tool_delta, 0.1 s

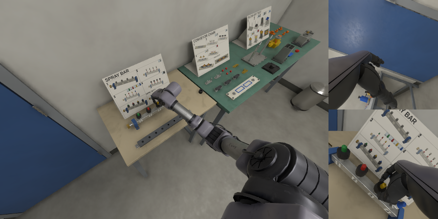R -40 716 529, 0 100 -1, -73 1 68, 12, tips 13 27 124, 22 66 125, 5 44 68, -11 40 59, -27 38 54. L -500 726 -163, -66 72 -18, 66 45 -61, 96, tips 15 12 123, 26 -105 124, 5 -106 125, -16 -106 122, -40 -102 103. Base. Head -53 56. Camera 1655, 0 83 56, 100 0 0

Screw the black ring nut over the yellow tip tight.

R500499500500500553488t505513497i499486496m500500498r500501498l500501498 L500500500 B500500500
